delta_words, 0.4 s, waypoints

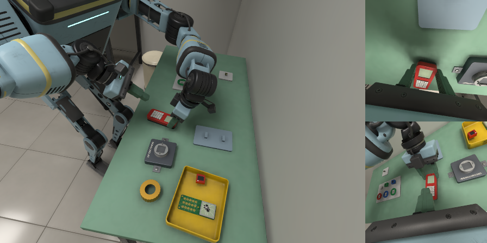R -89 422 474, 72 68 11, -13 30 -95, 0. L 11 523 471, -34 93 13, -35 0 -94, 50. Base. Camera 1313, 6 75 66, 100 -9 0

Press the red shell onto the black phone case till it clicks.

R right 0 L down 4 tipaway 0 close 5 B500500500
